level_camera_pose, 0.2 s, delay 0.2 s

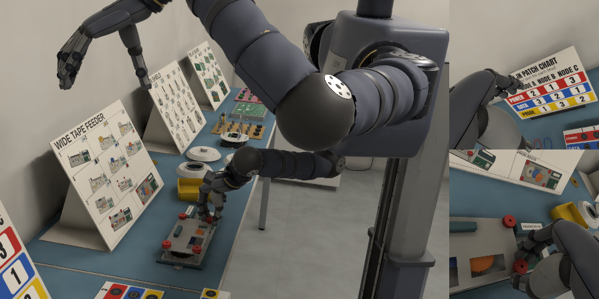R 10 649 1224, 1 100 0, -65 0 76, 18, tips 15 31 125, 24 63 125, 6 64 125, -10 40 66, -21 39 59. L -168 197 800, 0 100 0, 99 0 10, 96, tips 15 12 123, 21 -106 124, 4 -106 125, -13 -107 122, -28 -104 102. Base. Camera 699, 3 35 94, 100 -7 0
R503662556501600500435500576018t500500500i500500500m500500500r500500500l500500500 L458549450500600500599500510096t500500500i500500500m500500500r500500500l500500500 B500500500

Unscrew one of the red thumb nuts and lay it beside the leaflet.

R503662556500600500404500528000t501519493i499491498m500492497r500500497l500500498
